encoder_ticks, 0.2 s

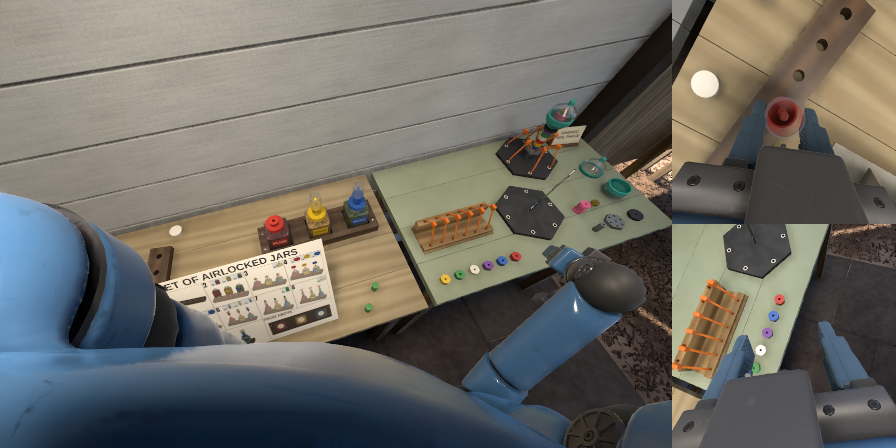R joints 30 -1 138 0 -94 1, 446 -428 317, 58 -34 -74, -52 -86 -1, 68. L joints 87 -5 111 15 -85 -34, 155 614 129, 27 34 -90, 78 -62 0, 36. Torso joints 828. Base. Camera 95 16 887, 49 12 -86, 24 -97 0
2390,2033,3615,2047,973,2062,68,3040,1995,3310,2214,1078,1656,36,828,0,0,2048

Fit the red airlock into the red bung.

2390,2034,3614,2047,973,2062,68,2977,1994,3382,2207,999,1676,26,828,0,0,2048
